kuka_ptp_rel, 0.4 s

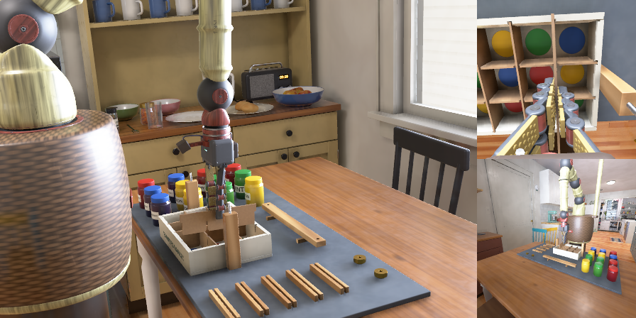R joints -9 47 10 128 2 -2 -4, 401 59 127, -5 -1 -100, 18 -98 0, 2. Torso joints 404. Camera 224 -1235 608, 17 95 -26, 98 -20 -7

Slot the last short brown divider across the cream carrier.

PTP_REL {A1 0.15, A2 0.86, A3 1.09, A4 -1.30, A5 -2.54, A6 -0.56, A7 1.89}
GRIP(0.0)
